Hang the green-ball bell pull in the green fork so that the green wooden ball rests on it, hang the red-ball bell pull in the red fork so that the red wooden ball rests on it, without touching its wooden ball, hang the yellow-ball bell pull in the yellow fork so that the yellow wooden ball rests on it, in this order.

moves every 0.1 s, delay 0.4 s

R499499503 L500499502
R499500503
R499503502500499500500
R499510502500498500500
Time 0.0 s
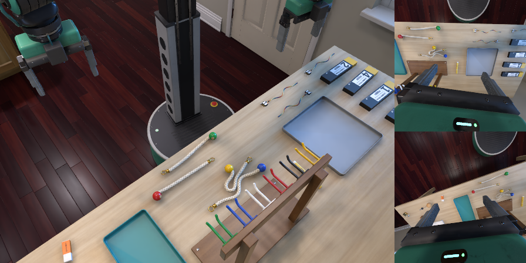C553 R430620376500600500586499551110e368575445 L569625416500600500587500550110e629574488

R498519503501496499500e499511499
R499527503502494499500
R500533504502493499500e499520498
R503540505502491498500e500530495
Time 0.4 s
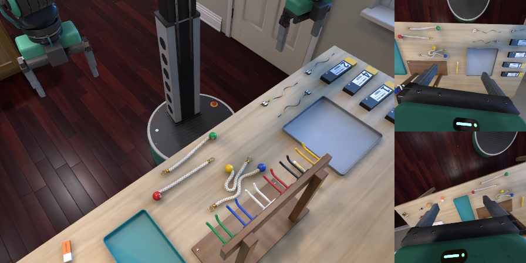C553 R430621376500600501586499552110e367576445 L569625416500600500587500550110e628574488

R508546507502488498500
R514552509503485498500e505540491
R521556511503482498500e509544489
R530556512502480497500e513544487
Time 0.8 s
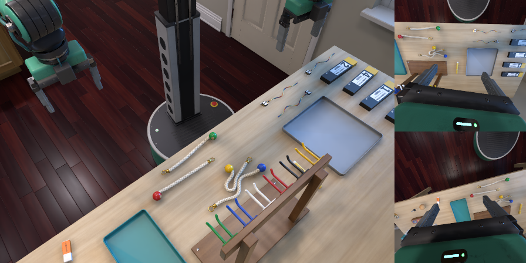C553 R431634376502600504581496559110e367582444 L569625416500600500587500550110e629574488

R537556515502478497500e518544485
R543554518501475497500e523543483
R549552521500473497500e527539481
R553548523499471497500e530533479
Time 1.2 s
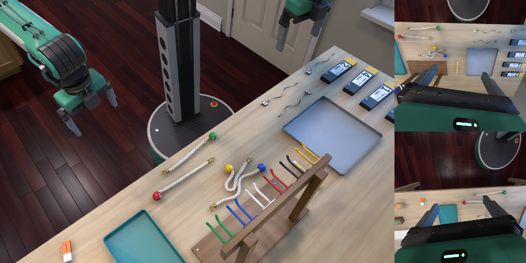C553 R438658379504600508564491576110e369596441 L569625416500600500587500550110e629575488

R554542524498470497500e534530478
R555537526498470497500e536526478
R553531526497470498500e537520478
R550526526496470498500e538517479
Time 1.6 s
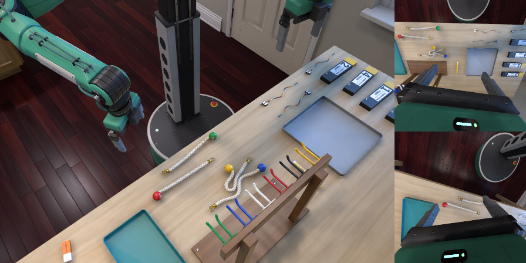C553 R458681386505599512530487595110e377614434 L569625416500600500587500550110e629574488

R545522525496472498500e536512481
R540518524496473499500e535508482
R535514521496475499500e533505484
R529511518496479499500e529504487
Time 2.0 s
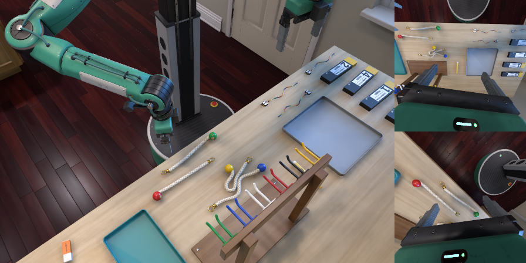C553 R482697395502599510484491598110e392624424 L569625416500600500587500550110e628574488

R523508515496483500500e524502489
R516505512497486500500e519501492
R511503509498490500500e514500494
R507501506499494500500e509500496
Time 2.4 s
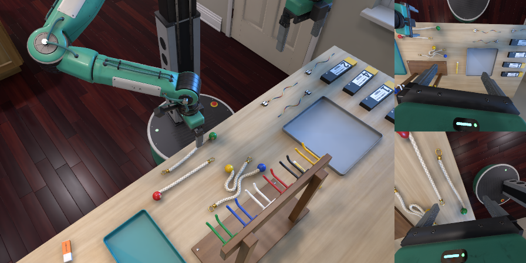C553 R498705404501600504447497585110e406628416 L569625416500600500587500550110e628574488

hold
hold
hold
R500499501
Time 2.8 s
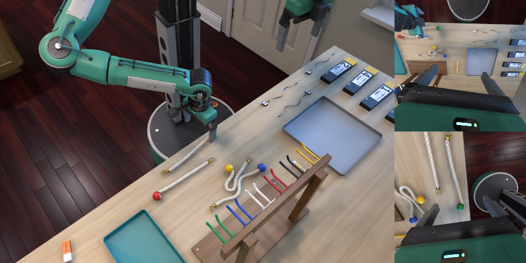C553 R505708408500600500432500573110e414628413 L569625416500600500587500550110e628574488

hold
R500498502
hold
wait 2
R501508502499500500460
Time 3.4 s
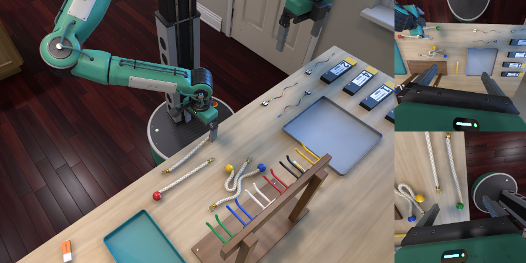C553 R505708408500600501431500573110e415628412 L569625416500600500587500550110e628574488

R502516502499500500460
R502520502500500500460
R501520501500500500460
R501520502500500500463
R501520502
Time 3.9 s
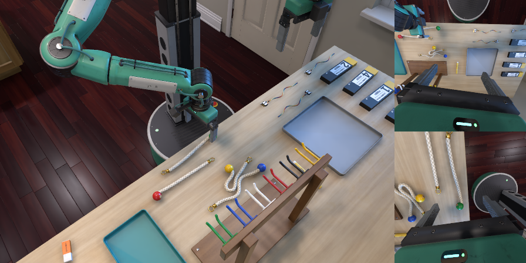C553 R505709408500600500431500573102e415629412 L569625416500600500587500550110e628574488

R501520502
R501519501
R501517501
R500515502
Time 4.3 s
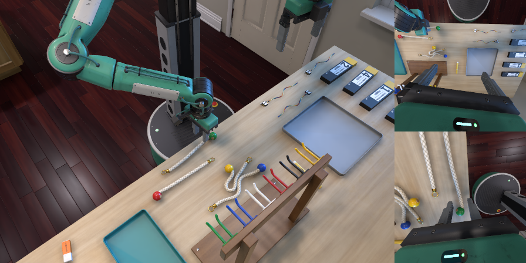C553 R506718408500600500431500573032e418633413 L569625416500600500587500550110e628574488

R500509501
hold
hold
R500499502500500500468
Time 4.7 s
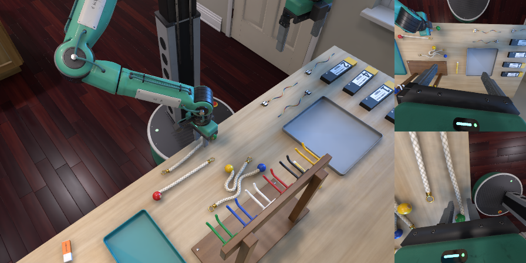C553 R507726409500600501431500573032e420637415 L569625416500600500587500550110e628574488

hold
R500499501
hold
hold
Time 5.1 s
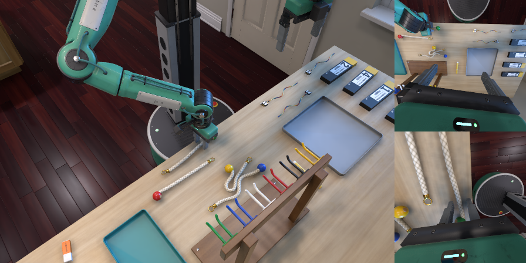C553 R507729409500600500431500573032e420638415 L569625416500600500587500550110e628574488

hold
R500483501
R500465500500502500500
R501453497500509499500e492479492
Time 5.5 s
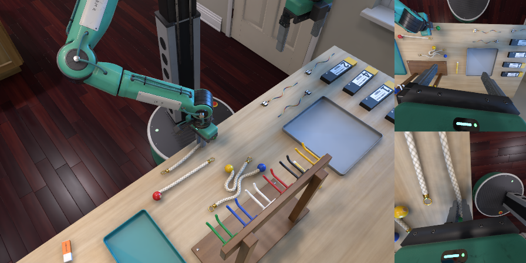C553 R507729409500600501431500573010e420638415 L569625416500600500587500550110e628574488

R501448495501515499500
R501445493502518499500
R501444493502519498500
R502445494501519498500
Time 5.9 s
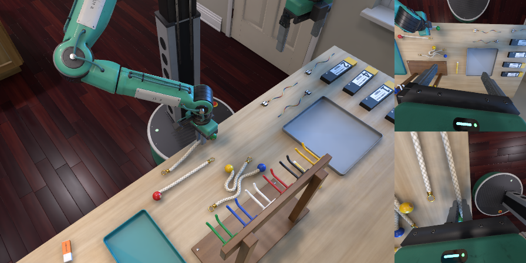C553 R507725409500600500432500573010e418636414 L569625416500600500587500550110e628574488

R502445493501519498500
R502445492501519498500
R501445491501519498500
R501447487501518498500e497481495
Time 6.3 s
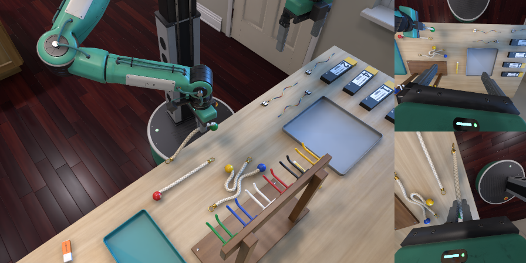C553 R507699405503600502453500588010e413626412 L569625416500600500587500550110e628574488

R501449480501519498500e499479494
R501454471500519498500
R500461463500519498500
R499470456499519498500
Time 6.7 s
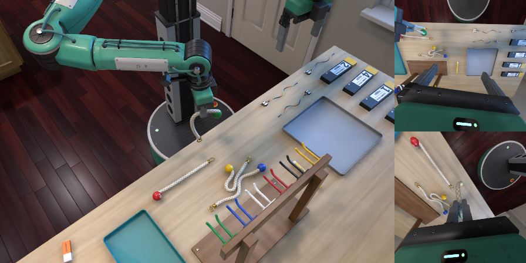C553 R507679402507600501476500597010e410619411 L569625416500600500587500550110e628574488

R499480451499518498500
R499488447499518498500
R499493446498519498500
R498496446498519498500
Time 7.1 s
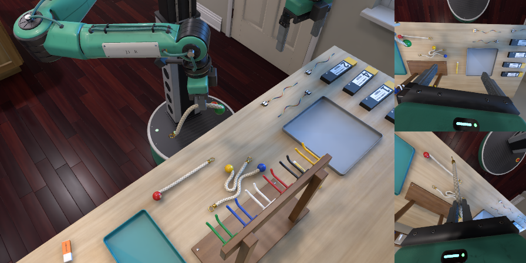C553 R506656389511599500509499600010e409611409 L569625416500600500587500550110e628574488

R498497446498519498500
R498497446497519498500e521496492
R498497445497518498500
R498497445497518498500
